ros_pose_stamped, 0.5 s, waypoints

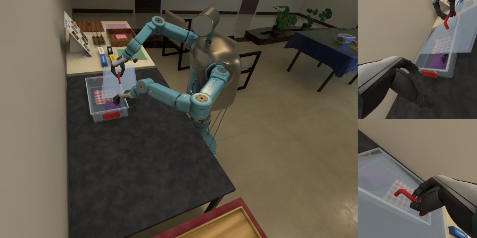R 643 -65 171, 3 0 -100, 100 6 3, 5, tips 15 37 124, 24 57 125, 6 57 125. L 594 245 163, 10 -5 -99, -90 42 -11, 88, tips 15 4 125, 24 -99 125, 6 -98 125. Base. Camera 527 1049 850, -22 -69 -69, -98 19 12
right_pose: {position: {x: 0.6430, y: -0.0653, z: 0.1708}, orientation: {x: 0.687, y: 0.726, z: 0.009, w: 0.010}}
right_gripper: {position: 0.0054}
right_thumb: {thumb_x: 0.0152, thumb_y: 0.0368, thumb_z: 0.1241}
right_index: {index_x: 0.0244, index_y: 0.0569, index_z: 0.1252}
right_middle: {middle_x: 0.0059, middle_y: 0.0573, middle_z: 0.1251}
left_pose: {position: {x: 0.5940, y: 0.2454, z: 0.1627}, orientation: {x: -0.534, y: 0.843, z: -0.048, w: 0.028}}
left_gripper: {position: 0.0881}
left_thumb: {thumb_x: 0.0152, thumb_y: 0.0045, thumb_z: 0.1246}
left_index: {index_x: 0.0235, index_y: -0.0989, index_z: 0.1252}
left_middle: {middle_x: 0.0060, middle_y: -0.0983, middle_z: 0.1254}
base: {forward: 0.0000, left: 0.0000, turn_left: 0.000}

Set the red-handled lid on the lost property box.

right_pose: {position: {x: 0.6756, y: -0.0342, z: 0.1699}, orientation: {x: 0.705, y: 0.709, z: 0.013, w: 0.014}}
right_gripper: {position: 0.0000}
right_thumb: {thumb_x: 0.0166, thumb_y: 0.0551, thumb_z: 0.1171}
right_index: {index_x: 0.0224, index_y: 0.0477, index_z: 0.1216}
right_middle: {middle_x: 0.0055, middle_y: 0.0488, middle_z: 0.1211}
left_pose: {position: {x: 0.5936, y: 0.2458, z: 0.1631}, orientation: {x: -0.534, y: 0.843, z: -0.049, w: 0.028}}
left_gripper: {position: 0.0885}
left_thumb: {thumb_x: 0.0151, thumb_y: 0.0049, thumb_z: 0.1237}
left_index: {index_x: 0.0235, index_y: -0.0990, index_z: 0.1251}
left_middle: {middle_x: 0.0060, middle_y: -0.0981, middle_z: 0.1255}
